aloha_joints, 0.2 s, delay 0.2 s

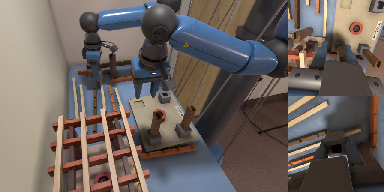R joints -2 11 74 0 -85 15, 501 -199 845, 1 -1 -100, -22 -98 0, 43. L joints -15 -8 116 9 -105 -76, 371 104 958, 0 -16 -99, -100 6 -1, 40. Torso joints 816. Base. Camera 515 464 1299, -27 -69 -68, -95 30 8
[-0.254, -0.135, 2.018, 0.164, -1.839, -1.327, 0.42, -0.043, 0.196, 1.288, -0.007, -1.475, 0.262, 0.46, 0.816, 0.000, 0.000, 0.000]

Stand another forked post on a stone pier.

[-0.387, 0.114, 1.741, -0.093, -1.875, -1.345, 0.42, -0.256, 0.031, 1.504, -0.006, -1.524, 0.367, 0.34, 0.816, 0.000, 0.000, 0.000]
